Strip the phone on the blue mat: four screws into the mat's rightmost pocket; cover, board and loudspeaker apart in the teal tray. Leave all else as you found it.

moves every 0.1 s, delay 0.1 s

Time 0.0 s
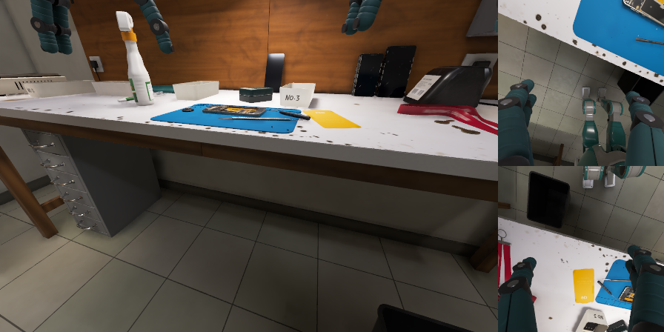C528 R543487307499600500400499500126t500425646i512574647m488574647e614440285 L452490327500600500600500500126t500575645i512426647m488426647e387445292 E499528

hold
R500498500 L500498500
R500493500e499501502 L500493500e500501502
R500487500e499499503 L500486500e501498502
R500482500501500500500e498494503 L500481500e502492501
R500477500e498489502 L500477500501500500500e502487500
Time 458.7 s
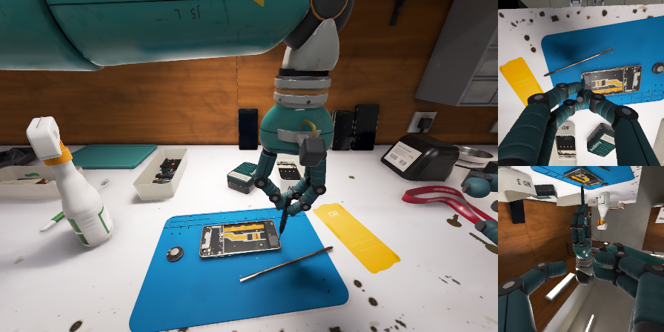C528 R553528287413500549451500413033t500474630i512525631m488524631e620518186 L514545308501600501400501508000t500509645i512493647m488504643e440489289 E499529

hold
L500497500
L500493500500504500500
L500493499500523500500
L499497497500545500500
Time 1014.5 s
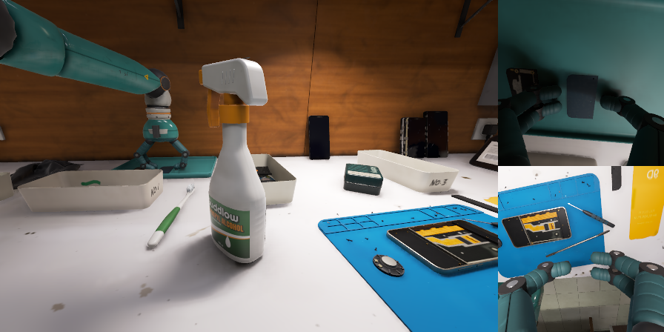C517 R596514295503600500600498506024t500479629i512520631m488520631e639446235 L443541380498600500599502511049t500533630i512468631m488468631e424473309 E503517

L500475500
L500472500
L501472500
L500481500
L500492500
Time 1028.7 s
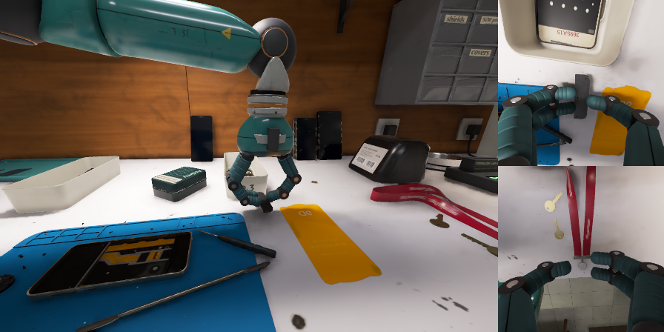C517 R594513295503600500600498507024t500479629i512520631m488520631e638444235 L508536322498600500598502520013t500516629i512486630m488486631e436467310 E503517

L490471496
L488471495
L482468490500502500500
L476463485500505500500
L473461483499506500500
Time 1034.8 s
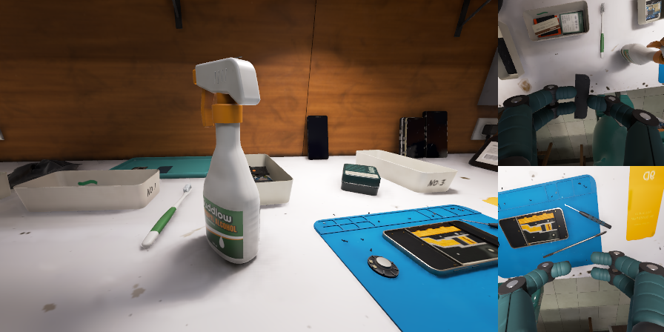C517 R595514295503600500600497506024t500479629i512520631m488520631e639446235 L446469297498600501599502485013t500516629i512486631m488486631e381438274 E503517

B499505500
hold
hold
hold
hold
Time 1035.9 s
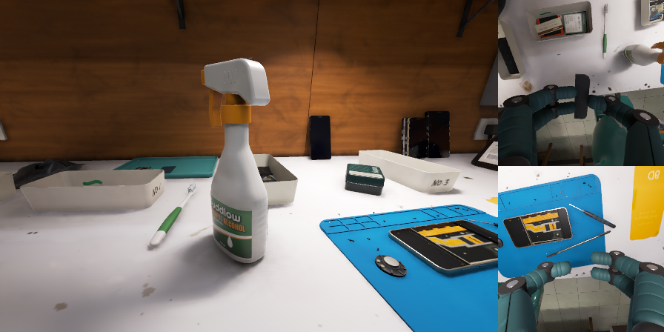C518 R593517294502600500600498506024t500479629i512520631m488520631e636449235 L443474299498600501599502488013t500516629i512486631m488486631e378441273 E503517

L485535537500489500500
L485534536500489500500
L488533536501490501500
L499530538501494501500
L511527540e517511526
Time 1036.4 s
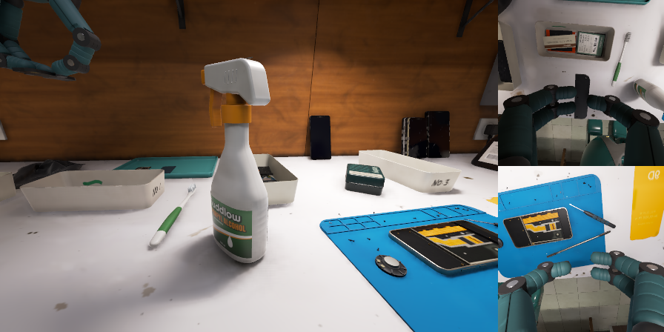C518 R593517294503600500600497506024t500479629i512520631m488520631e636449235 L436493318498600499600502508013t500516629i512486631m488486631e377449276 E503517

L518525541e523510530
L519523542
L518524541
L517524541
L518524541
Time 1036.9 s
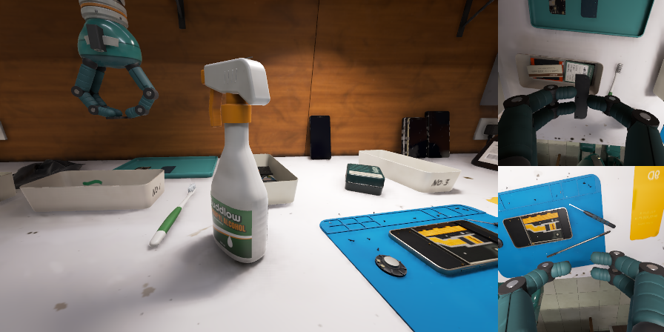C518 R593517294503600500600497506024t500479629i512520631m488520631e636449235 L444507340498600499599502510013t500516629i512486631m488486631e389456291 E503517

L519524541
L518524541t500498500i500502498m500503498
L517524540
L513524535
L510524529
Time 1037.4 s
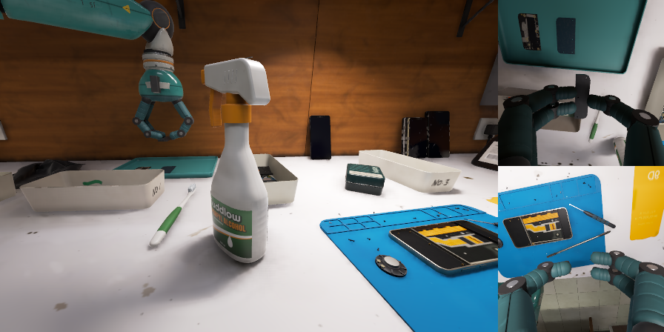C518 R593517294503600500600497506024t500479629i512520631m488520631e636449235 L453520362498600499599502510012t500516630i512487630m488487630e408465304 E503517

L507524526
L507524525
L507524525
L507524523
L504522515
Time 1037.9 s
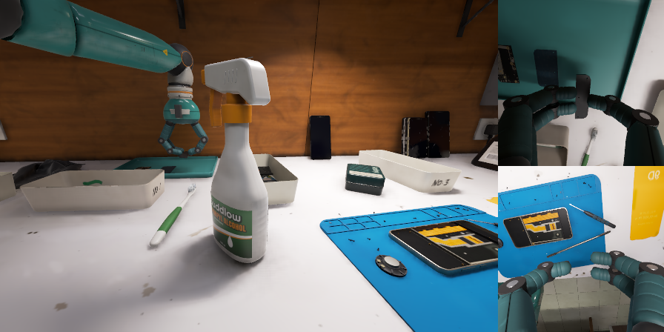C518 R593517294503600500600497506024t500479629i512520631m488520631e636449235 L458534376498600499599502510012t500517630i512487630m488487630e426472310 E503517

L502519505
L500512501
hold
L500500500501500500500t500497498i500501500m500501499
L500500500
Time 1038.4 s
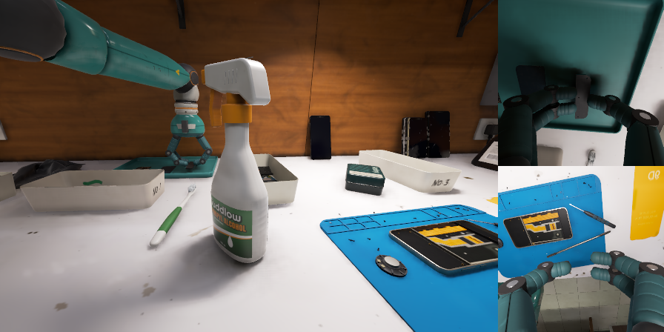C518 R593517294503600500600497506024t500479629i512520631m488520631e636449235 L459542380498600499599502510012t500517630i512487630m488487630e434476311 E503517

hold
hold
L501502500
L500503500
L500504500
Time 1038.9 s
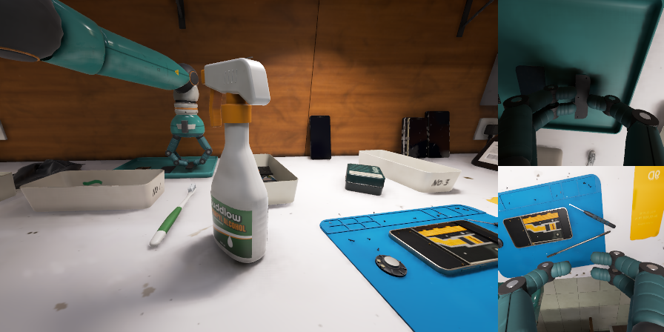C518 R593517294503600500600498506024t500479629i512520631m488520631e636449235 L459542380498600500599502510012t500516630i512487630m488487630e433476310 E503517

L500504500
L500504500
L500504500
L500504500
L500504500
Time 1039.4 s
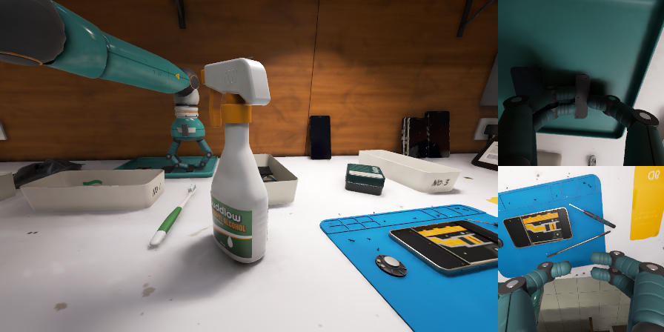C518 R593517294503600500600497506024t500479629i512520631m488520631e636449235 L459544380498600500599502510012t500516630i512487630m488487630e434477310 E503517

L500504500
L500499500
hold
hold
Lt500496498m500502500
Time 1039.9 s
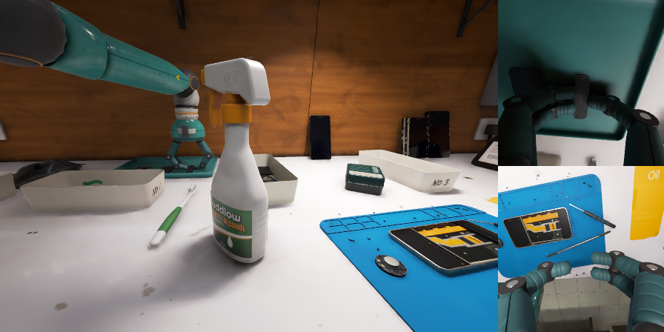C518 R593517294503600500600498506024t500479629i512520631m488520631e636449235 L459545380498600500599502510013t500516630i512486630m488486630e434477310 E503517

hold
hold
Lt500498499i500501499m500501499
Lt500501500i500501500m500500499
Lt500502500i500499500m500499499
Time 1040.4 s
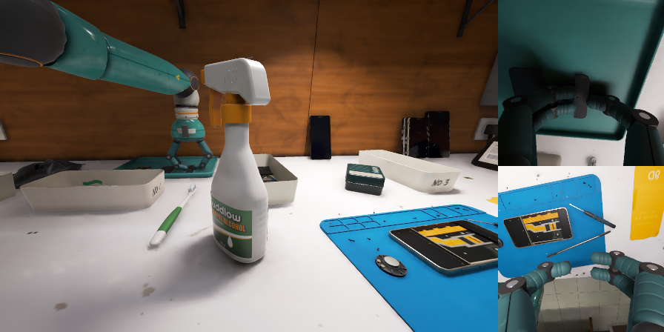C518 R593517294503600500600498506024t500479629i512520631m488520631e636449235 L459545380498600500599502510013t500516630i512486631m488486630e434477310 E503517

Lt500504500i500497500m500497500
Lt500507500i500493500m500493500
Lm500494501
Li500495500
Lt500501500
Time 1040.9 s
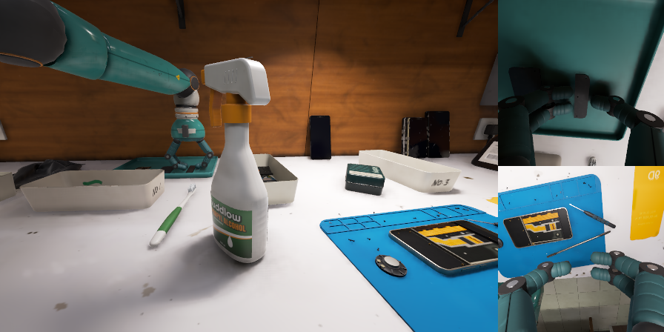C518 R593517294503600500600498506024t500479629i512520631m488520631e636449235 L459544380498600500599502510024t500522630i512481631m488481630e434477310 E503517

Lm500499500
hold
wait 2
L500497500
L500492500
L500484500
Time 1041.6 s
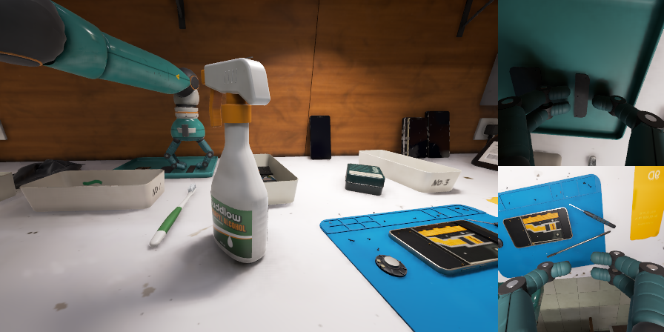C518 R593517294503600500600498506024t500479629i512520631m488520631e636449235 L459544380498600500599502510027t500523630i512479631m488479630e434477310 E503517

L500477500
L500472500
L500471500
L500478500
L500489499
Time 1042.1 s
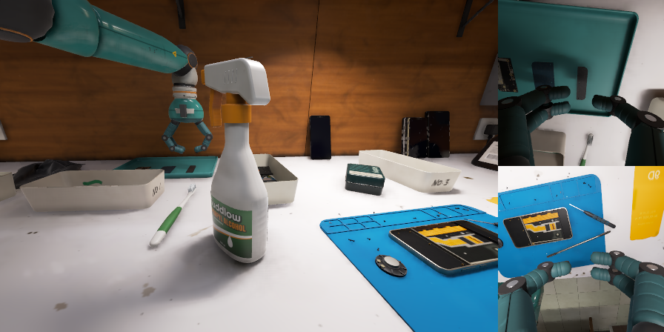C518 R593517294503600500600498506024t500479629i512520631m488520631e636449235 L459530380498600500599502510027t500523630i512479631m488479630e432471311 E503517

hold
L500501500
hold
hold
L495489487t500508500i500492500m500492500
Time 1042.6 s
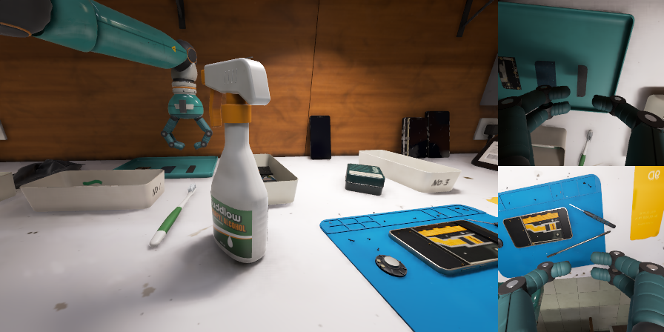C518 R593517294503600500600498506024t500479629i512520631m488520631e636449235 L459529380498600500599502510027t500523630i512479631m488479630e432469311 E503517

L489478474t500511501i500488501m500488501
L484473468i500490501
L484474467m500494501
L483476465
L482479461
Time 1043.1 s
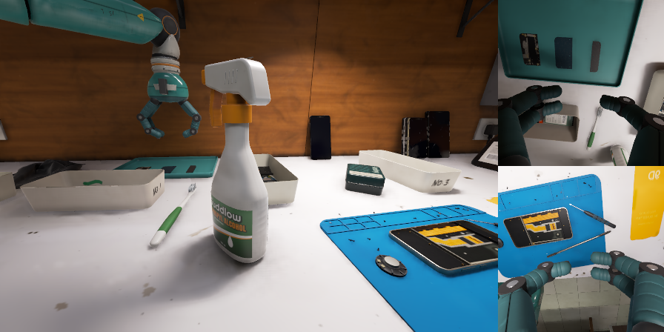C518 R593517294502600500600498506024t500479629i512520631m488520631e636449235 L452517366498600501599502510049t500533630i512468632m488468631e412464306 E503517

L481480459
L481480459
L480481459
L481482461
L488488474
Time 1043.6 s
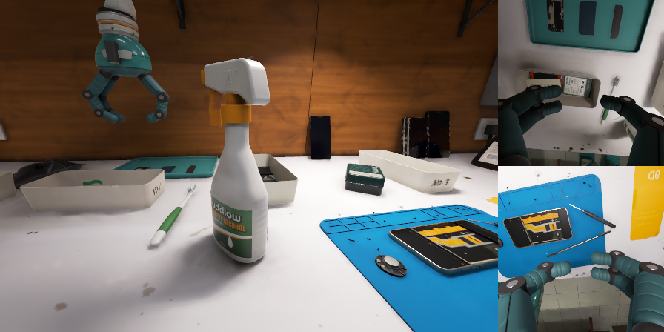C518 R593517294502600500600498506024t500479629i512520631m488520631e636449235 L442507345498600501599502510049t500534631i512468632m488468632e391458293 E503517

L495495490
hold
hold
L500500500499500500500 E498500
E483499
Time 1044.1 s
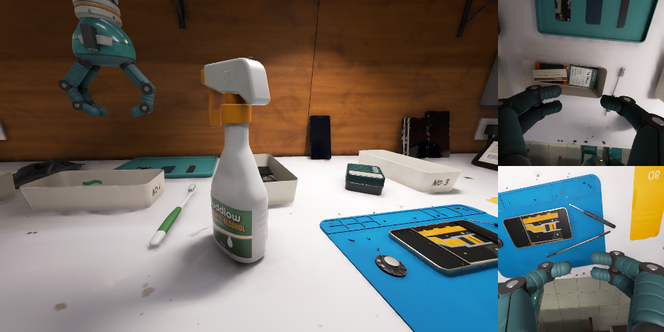C518 R593517294502600500600498506024t500479629i512520631m488520631e636449235 L439505340498600500599502510049t500534631i512468632m488468632e386456289 E503517

E455496
E421494
E396492
E387491
E399492
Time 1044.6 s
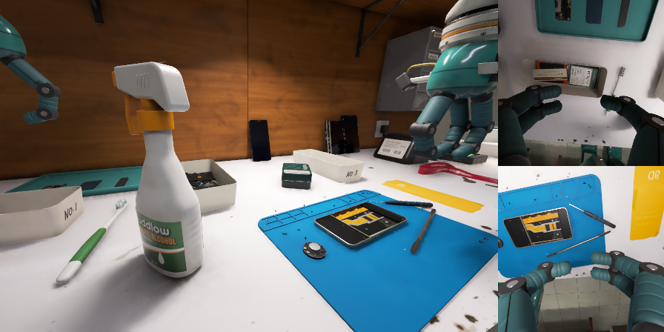C516 R571516318502600501594497533024t500479629i512520631m488520631e628447272 L411504320498600499593502537049t500534631i512468632m488468632e374455257 E484516

E428494
hold
hold
hold
hold
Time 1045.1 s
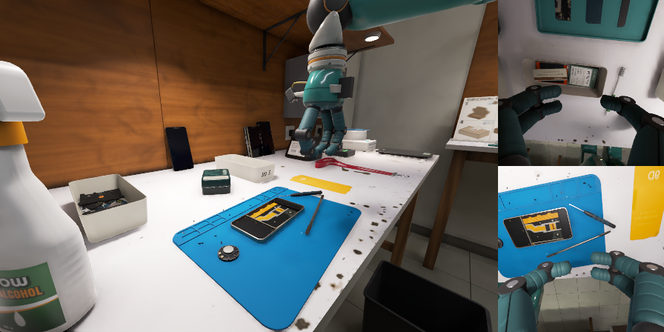C515 R534513336502600501576498565024t500479629i512520631m488520631e604444314 L384500280499600499573502568049t500534631i512468632m488468632e373452207 E466514

hold
hold
R497501500
R483506501500498498500t500491501i500508499m500508499
R467511501499496497500t500490500i500510499m500510499
R459515502499496496500
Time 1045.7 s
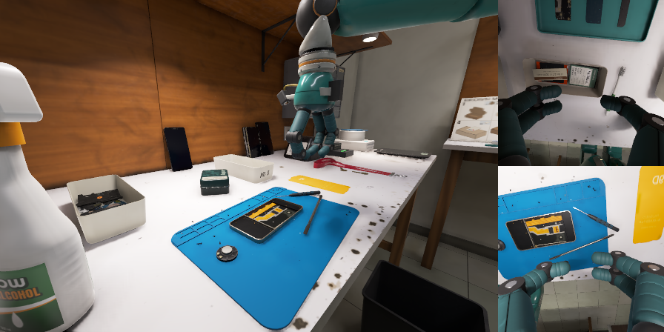C514 R528519339504600501574497567031t500475630i512523631m488523631e601454321 L383504281498600499573502569049t500534631i512468632m488468632e372456208 E466514

R458515502499496496500
R458514501499495496500i500502500m500502500 L500500500
R459514500499495497500e452524519
R459515501500496497500e454511515
R460515501500496497500e455503512
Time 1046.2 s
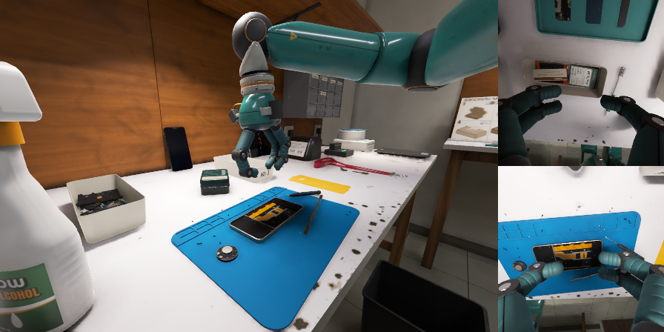C515 R506522337511599499568494573044t500469629i512530630m488530630e577473335 L384500279498600498573502568049t500534631i512468632m488468632e373452206 E466514

R465516501e463502508
R471517501e471506504
R473518501500500500500
R475517501
R485511500
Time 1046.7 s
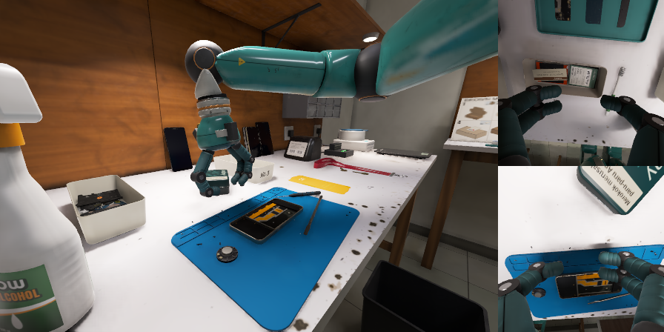C515 R488532337514599499566492575044t500469629i512530630m488530630e557476339 L384501279498600499573502568049t500534631i512468632m488468632e373452206 E466514

R495503500
hold
hold
R502506503
R503511506
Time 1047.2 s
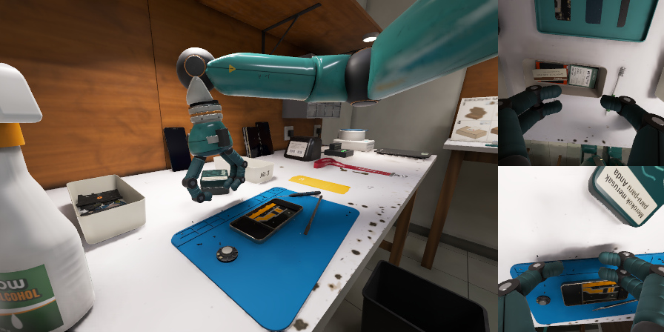C515 R486534338513599499566492575044t500469629i512530630m488530630e553478339 L384501279499600499573502568049t500534631i512468632m488468632e373452206 E466514

R504513507
R504512507
R503507504
hold
hold
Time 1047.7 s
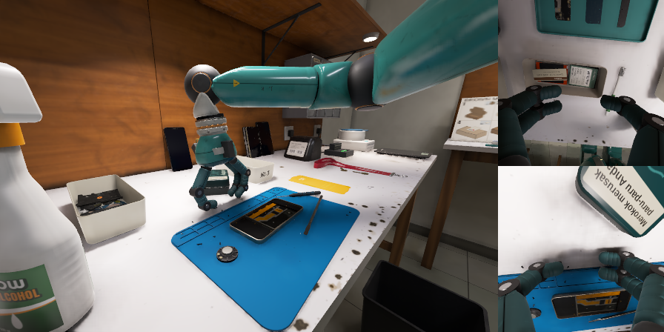C515 R488539341513599499566492575044t500469629i512530630m488530630e555480338 L384501279499600499573502568049t500534631i512468632m488468632e373452206 E466514

hold
R500501500
R500502500
R500503500
hold
R499502500
R499502500
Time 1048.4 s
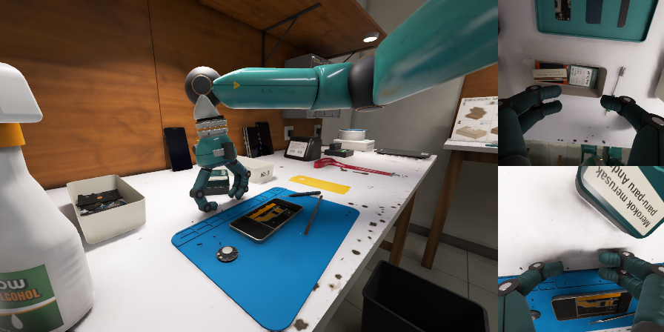C515 R488540341513599499566492575044t500469629i512530630m488530630e555481338 L384501279499600499573502568049t500534631i512468632m488468632e373452206 E466514

R500502500
R500502500
R500502500
R500502500
R500500500
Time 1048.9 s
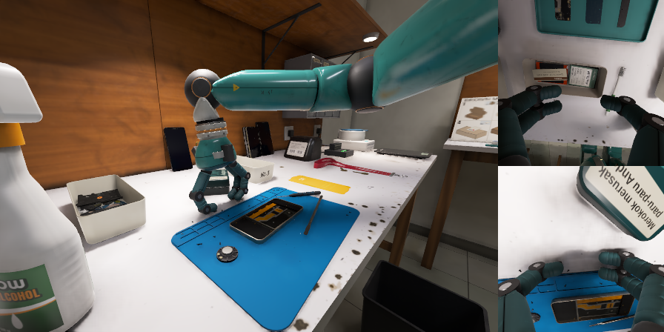C515 R488541341513599499566492575044t500469629i512530630m488530630e555481338 L384501279499600499573502568049t500534631i512468632m488468632e373452206 E466514

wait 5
R500499500t500504500i500497500m500497500
R500497500500499501500t500503500i500499500m500499500
R501497500500496502500t500504500i500498500m500498500
R501499499501492504500
R501501498501490505500t500499500
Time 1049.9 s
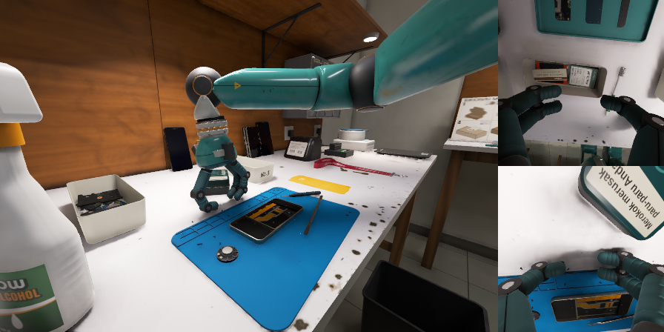C515 R488540341512599499564493577039t500472629i512529630m488529630e556481338 L384501279499600499573502568049t500534631i512468632m488468632e373452206 E466514

R501501498501490505500t500501500i500498500m500498500
R501500498500490505500
R501500498500491505500t500501500
R501501499500495503500i500499500m500499500
R501502499500498501500t500499500i500500501m500500501
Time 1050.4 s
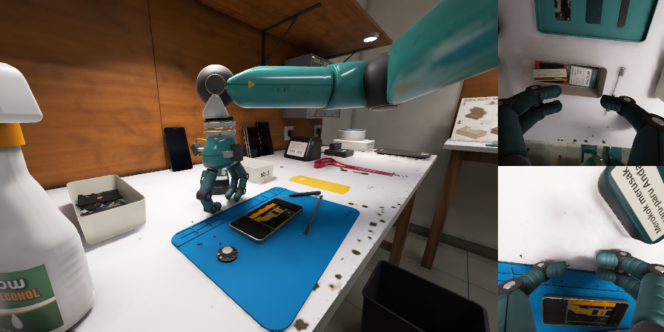C515 R488540340502600502549497587036t500474629i512526630m488526630e562480338 L384501279499600499573502568049t500534631i512468632m488468632e373452206 E466514

Rt500501500i500499500m500499500
R500502500t500499500
Rt500500501
Rt500499500
hold
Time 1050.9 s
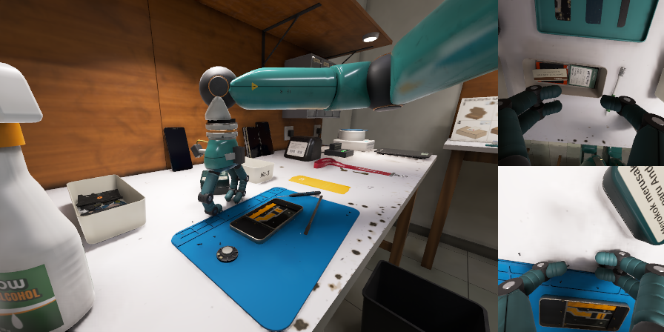C515 R488541339501600502548497588035t500473629i512526630m488526630e562480337 L384501279499600499573502568049t500534631i512468632m488468632e373452206 E466514

hold
R501500499
R501501499
R502501501
R503501503t500501500
R504500504
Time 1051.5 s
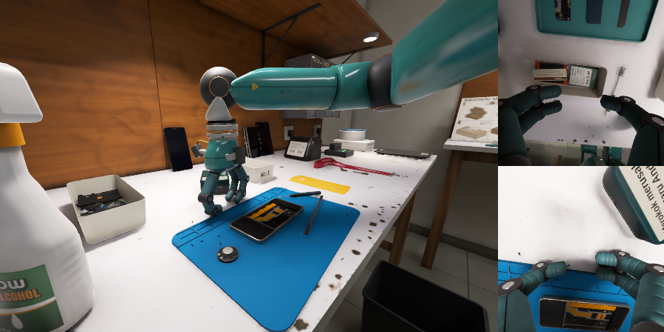C515 R488541339501600502548497588036t500473629i512526630m488526630e563480337 L384501279499600499573502568049t500534631i512468632m488468632e373452206 E466514

R504500504
R504500504
R504500504
hold
R501500501
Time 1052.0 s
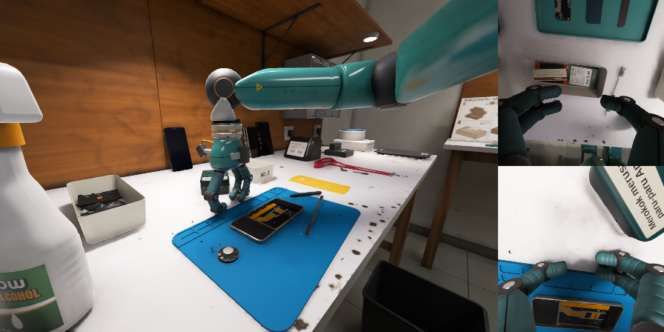C515 R490541342501600502548497588035t500474629i512526630m488526630e565480337 L384501279499600499573502568049t500534631i512468632m488468632e373452206 E466514

Rt500499501
hold
hold
hold
hold
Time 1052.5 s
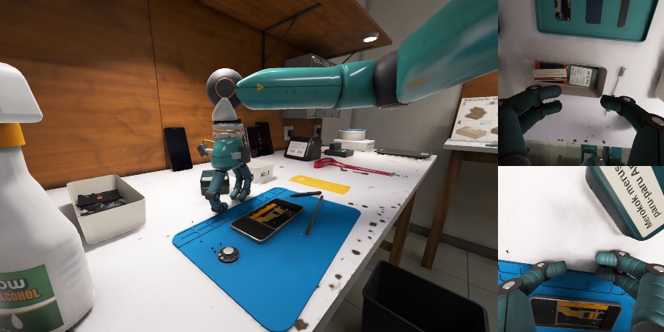C515 R491541342501600502548497588035t500473630i512526630m488526630e565480337 L384501279499600499573502568049t500534631i512468632m488468632e373452206 E466514

hold
hold
hold
hold
hold
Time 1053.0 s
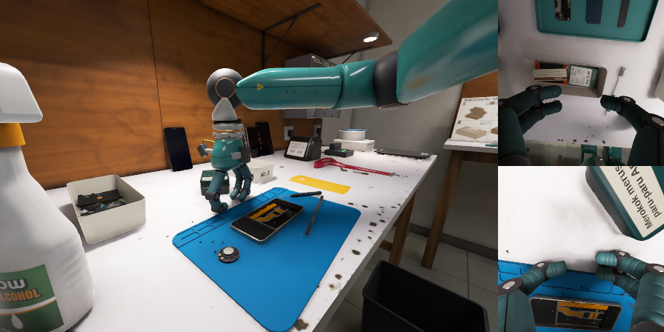C515 R491541342501600502548497588035t500473630i512526630m488526630e565480337 L384501279499600499573502568049t500534631i512468632m488468632e373452206 E466514

hold
hold
Rt500500499
hold
hold
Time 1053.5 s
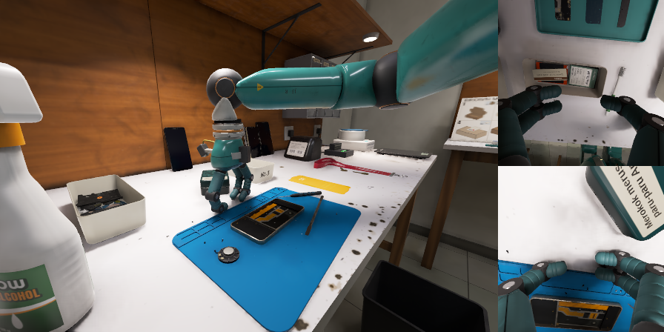C515 R491541342501600502548497588035t500473630i512526630m488526630e565480337 L384501279499600499573502568049t500534631i512468632m488468632e373452206 E466514

hold
hold
hold
hold
hold
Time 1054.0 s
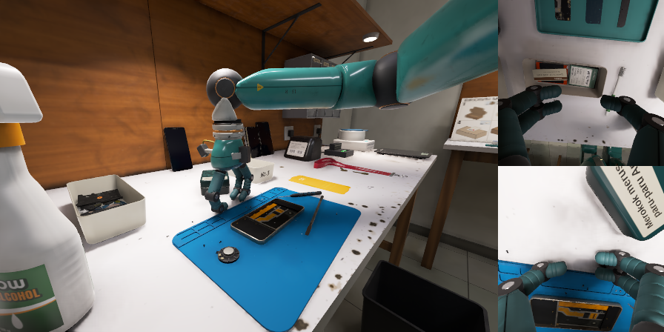C515 R491541342501600502548497588035t500473629i512526630m488526630e565480337 L384501279499600499573502568049t500534631i512468632m488468632e373452206 E466514

hold
hold
hold
hold
R499500501
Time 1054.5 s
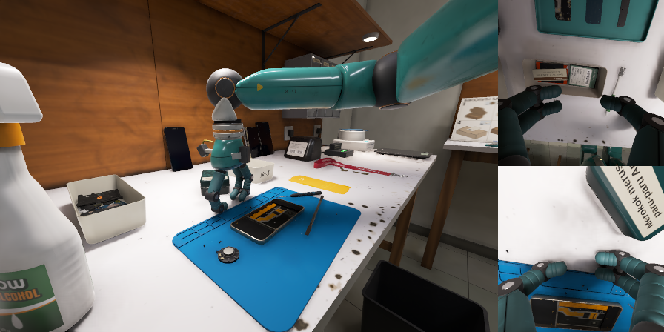C515 R491541342501600502548497588035t500473629i512526630m488526630e565480337 L384501279499600499573502568049t500534631i512468632m488468632e373452206 E466514

R499499501
R499499501
R499498501
R499494501
R500487500500501500500
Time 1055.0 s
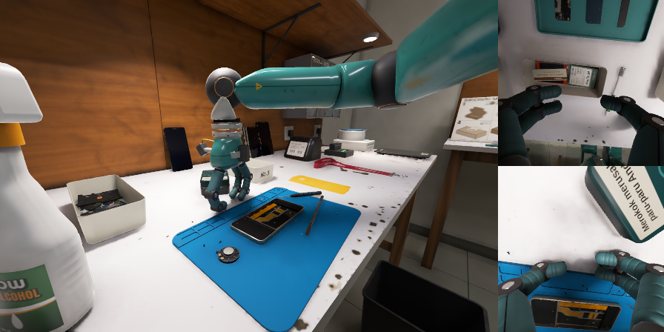C515 R490541342501600502548497588035t500473629i512526630m488526630e564480337 L384501279499600499573502568049t500534631i512468632m488468632e373452206 E466514

R502474498500506500500
R504463496500512500500
R505457496500515500500
R505460496500514500500
R503475497500508500500
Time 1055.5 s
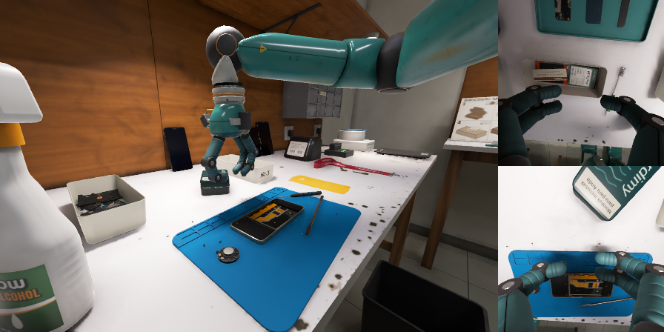C515 R492523341501600502563497578035t500473629i512526630m488526630e566473338 L384501279499600499573502568049t500534631i512468632m488468632e373452206 E466514

hold
hold
hold
hold
L496509516t500496499i500504499m500504499
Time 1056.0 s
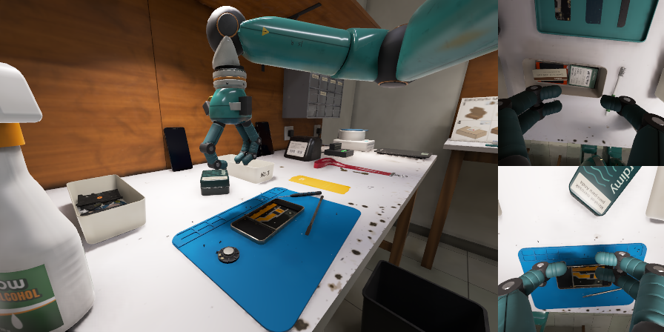C515 R492519340501600502566497575035t500473629i512526630m488526630e566470338 L384501279499600498573502568049t500534631i512468632m488468632e373452206 E466514

L492518532t500488499i500512499m500512499
L491522539
L490521538t500494499i500511499m500511499
L490520537t500497500i500505500m500505500
L491520537t500499500i500503500m500503500
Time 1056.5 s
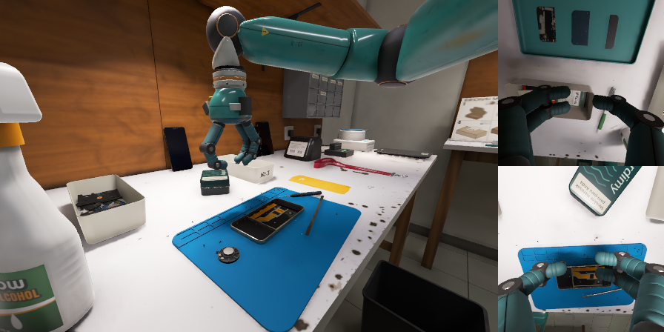C515 R492519340502600502566497575035t500473629i512526630m488526630e566470338 L380510296499600498573502569026t500523629i512480630m488480631e376457220 E466514

L492520534t500499500
L494520529t500497500i500501500m500501500
L495519527501500501500t500500499i500501500m500501500
L495518527t500498499i500503499m500503499
L495518527i500501500m500501500
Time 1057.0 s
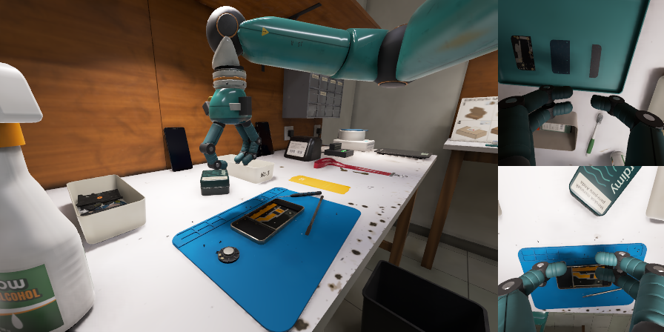C515 R492519340502600502566497575035t500473629i512526630m488526630e566470338 L376521313499600498573502569022t500521629i512482631m488482631e385464238 E466514

L495519526t500497499i500502499m500502499
L496518519t500499500i500499500m500499500
L497516511t500499501
L497510504
hold
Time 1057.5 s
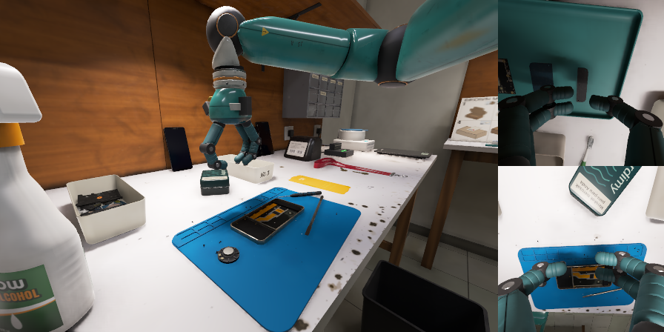C515 R492519340502600502566497575035t500473629i512526630m488526630e566470338 L374530323499600498573502569019t500519629i512483630m488483630e397468252 E466514

hold
L500500500
L500502501
R500500500500501500500 L499509502
L499517503500501501500
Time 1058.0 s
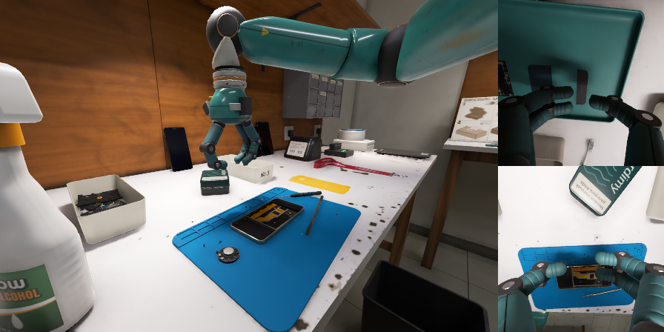C515 R492519340501600502566497575035t500473629i512526630m488526630e566470338 L374531323499600499573502569019t500519630i512482630m488482630e398469253 E466514

L500519503
L500515501
L500508500
hold
hold
